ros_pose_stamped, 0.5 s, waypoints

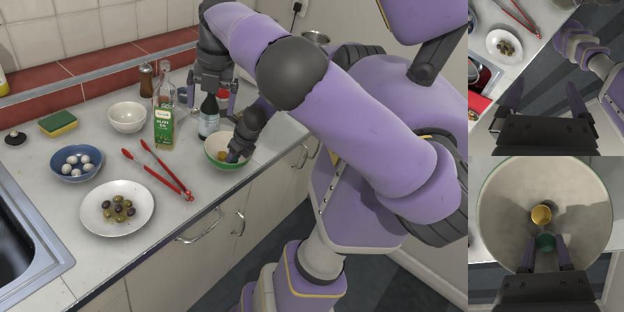R 217 -300 44, 17 -17 -97, -71 -71 0, 30. L 309 -135 337, -1 0 -100, -99 17 1, 68. Camera 334 401 706, -12 -72 -68, -99 4 14
right_pose: {position: {x: 0.2170, y: -0.3004, z: 0.0442}, orientation: {x: 0.917, y: -0.380, z: 0.112, w: 0.048}}
right_gripper: {position: 0.0304}
left_pose: {position: {x: 0.3092, y: -0.1354, z: 0.3368}, orientation: {x: 0.644, y: -0.765, z: -0.001, w: 0.004}}
left_gripper: {position: 0.0680}

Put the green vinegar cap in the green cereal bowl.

right_pose: {position: {x: 0.2173, y: -0.3005, z: 0.0341}, orientation: {x: 0.916, y: -0.381, z: 0.115, w: 0.050}}
right_gripper: {position: 0.0255}
left_pose: {position: {x: 0.3090, y: -0.1356, z: 0.3370}, orientation: {x: 0.644, y: -0.765, z: -0.004, w: 0.004}}
